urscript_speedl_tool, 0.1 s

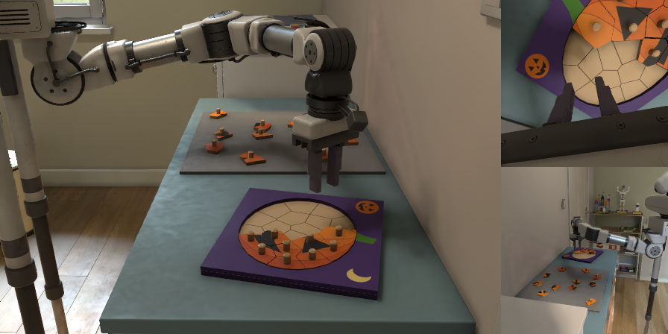R 122 369 822, 0 100 0, -79 0 -61, 32. Base. Camera 1229, 0 38 92, 100 1 0

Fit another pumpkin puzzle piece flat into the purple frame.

speedl(in_tool([-0.211, -0.091, 0.001, 0.01, 0.01, 0.08]), a=5)
rq_move(182)
set_base([0.000, 0.000, 0.00])
